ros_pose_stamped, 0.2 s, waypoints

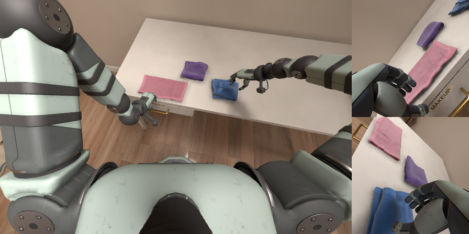R 518 -308 924, 0 1 -100, 70 71 1, 37, tips 13 15 104, 18 64 105, 3 64 105, -10 64 102. L 427 112 898, 24 -7 -97, -93 26 -25, 34, tips 13 -16 104, 17 -62 105, 3 -63 106, -11 -63 103. Base. Head 0 66. Camera 114 -2 1446, 41 0 -91, 0 -100 0
right_pose: {position: {x: 0.5177, y: -0.3080, z: 0.9242}, orientation: {x: -0.381, y: -0.925, z: -0.004, w: 0.002}}
right_gripper: {position: 0.0366}
right_thumb: {thumb_x: 0.0126, thumb_y: 0.0149, thumb_z: 0.1042}
right_index: {index_x: 0.0179, index_y: 0.0644, index_z: 0.1048}
right_middle: {middle_x: 0.0034, middle_y: 0.0638, middle_z: 0.1050}
right_ring: {ring_x: -0.0104, ring_y: 0.0644, ring_z: 0.1020}
left_pose: {position: {x: 0.4273, y: 0.1117, z: 0.8976}, orientation: {x: -0.599, y: 0.790, z: -0.100, w: 0.078}}
left_gripper: {position: 0.0335}
left_thumb: {thumb_x: 0.0127, thumb_y: -0.0164, thumb_z: 0.1043}
left_index: {index_x: 0.0175, index_y: -0.0625, index_z: 0.1052}
left_middle: {middle_x: 0.0034, middle_y: -0.0626, middle_z: 0.1055}
left_ring: {ring_x: -0.0106, ring_y: -0.0634, ring_z: 0.1026}
base: {forward: 0.0000, left: 0.0000, turn_left: 0.000}
head: {pan: -0.001, tilt: 1.150}

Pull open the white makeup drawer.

right_pose: {position: {x: 0.5178, y: -0.3079, z: 0.9241}, orientation: {x: -0.381, y: -0.925, z: -0.004, w: 0.001}}
right_gripper: {position: 0.0368}
right_index: {index_x: 0.0180, index_y: 0.0642, index_z: 0.1048}
right_middle: {middle_x: 0.0033, middle_y: 0.0637, middle_z: 0.1050}
right_ring: {ring_x: -0.0104, ring_y: 0.0640, ring_z: 0.1020}
left_pose: {position: {x: 0.4276, y: 0.1123, z: 0.8974}, orientation: {x: -0.599, y: 0.790, z: -0.101, w: 0.078}}
left_gripper: {position: 0.0339}
left_index: {index_x: 0.0174, index_y: -0.0625, index_z: 0.1057}
left_middle: {middle_x: 0.0034, middle_y: -0.0620, middle_z: 0.1050}
left_ring: {ring_x: -0.0106, ring_y: -0.0632, ring_z: 0.1025}
base: {forward: 0.0003, left: 0.0002, turn_left: 0.000}
